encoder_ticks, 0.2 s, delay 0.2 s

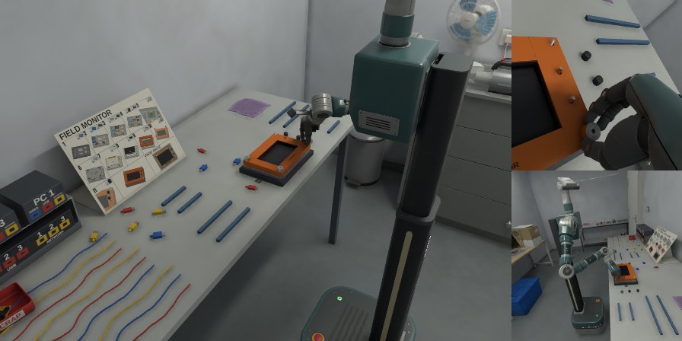R joints -7 40 -24 126 -5 -96 85, 381 -254 870, 1 0 -100, 64 -77 1, 15, tips 15 31 124, 24 62 126, 5 62 125, -10 43 56, -22 42 51. Torso joints 802. Base. Camera -195 1072 1715, 43 -70 -57, -86 -51 -2
1968,2500,1775,3479,1987,955,3014,15,15,31,124,24,62,126,5,62,125,-10,43,56,-22,42,51,802,0,0,2048

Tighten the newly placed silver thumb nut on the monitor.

1902,2791,1757,3484,2206,1435,2724,24,15,26,123,24,66,125,5,66,125,-11,42,56,-21,41,51,802,0,0,2048
